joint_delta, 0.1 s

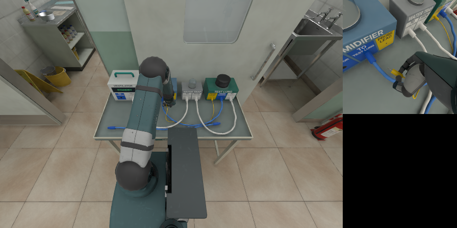R joints 102 54 99 11 65, -16 -554 74, 54 -10 -84, -81 -34 -48, 1, tips 18 34 106, 19 56 108, 7 45 63. Torso joints 763. Base. Head -90 54. Camera -60 100 885, 0 -58 -81, -100 0 0

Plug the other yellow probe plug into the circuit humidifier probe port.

R515525443565573499t501508495i502490495m500500501 B500500500 E501500
